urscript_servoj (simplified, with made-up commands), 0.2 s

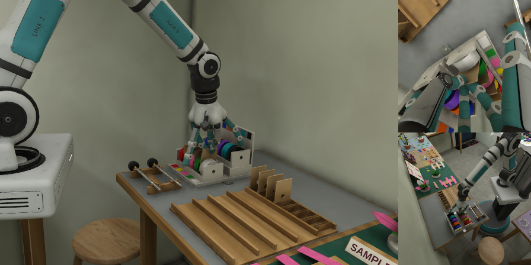R joints -23 19 112 8 38 -93, 542 227 92, 15 15 -98, -36 93 9, 1, tips 0 -8 146, 99 -32 141, 7 7 147, -6 6 149, -89 -28 145. Torso joints 593. Base. Camera 300 -808 448, 19 94 -28, 98 -18 4
servoj([-0.4011, 0.3291, 1.9595, 0.1320, 0.6589, -1.6270])
rq_move(253)
set_thumb([0.000, -0.008, 0.146])
set_index([0.099, -0.032, 0.141])
set_middle([0.007, 0.007, 0.147])
set_ring([-0.006, 0.006, 0.149])
set_little([-0.089, -0.028, 0.145])
set_torso([0.593])
set_base([0.000, 0.000, 0.0000])

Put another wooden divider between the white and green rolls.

servoj([-0.4067, 0.2902, 2.0378, 0.1380, 0.5429, -1.6372])
rq_move(255)
set_thumb([0.000, -0.001, 0.142])
set_index([0.100, -0.033, 0.140])
set_middle([0.000, 0.000, 0.142])
set_ring([0.002, -0.003, 0.142])
set_base([0.000, 0.000, 0.0001])
